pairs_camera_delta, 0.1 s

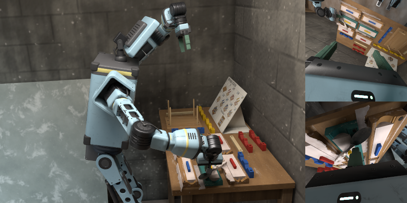R 259 321 1548, 1 64 77, -100 5 -3, 0. L 173 -278 1704, 20 98 8, -15 -5 99, 110. Base. Camera 877, -5 -95 -32

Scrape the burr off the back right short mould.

R: position x=+9 y=-12 z=+3 rotation rx=-4.1 ry=+5.3 rz=+1.8 grip=+38 | L: position x=+0 y=+0 z=+0 | base forward=+0 left=+0 turn_left=+0.0
